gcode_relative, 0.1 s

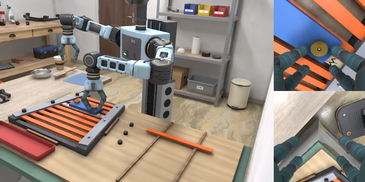R 400 -240 198, 0 0 -100, -94 34 0, 60, tips 19 -38 131, 19 38 131, -19 37 131, -19 -38 131. L 459 219 77, 4 9 -100, -88 48 0, 35, tips 19 25 131, 19 -26 131, -19 -25 131, -19 25 131. Base. Camera 903 1178 587, -54 -75 -38, -82 57 4

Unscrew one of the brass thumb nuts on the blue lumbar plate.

T2 G91 G1 X0.0 Y0.0 Z0.0 A0.0 B0.0 C0.0 S35.0
